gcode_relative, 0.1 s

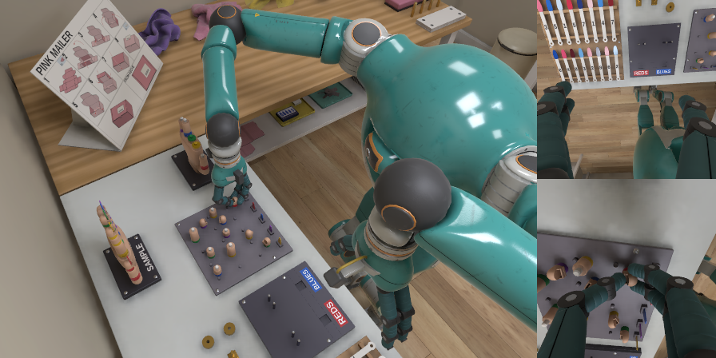R 461 -157 31, 0 6 -100, -96 -28 -1, 3, tips 0 -9 143, 12 10 146, -12 11 147. L 411 255 302, 0 0 -100, 0 -100 0, 126, tips 0 75 145, 12 -74 147, -12 -74 147. Base. Camera 641 397 851, -28 -55 -79, -90 44 1

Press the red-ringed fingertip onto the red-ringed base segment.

T1 G91 G1 X-0.2 Y-2.1 Z7.8 A-0.5 B0.1 C5.2 S0.0
T1 M100 (thumb) 0.0 -4.8 4.8
T1 M100 (index) 0.0 4.0 3.0
T1 M100 (middle) 0.0 3.9 3.4
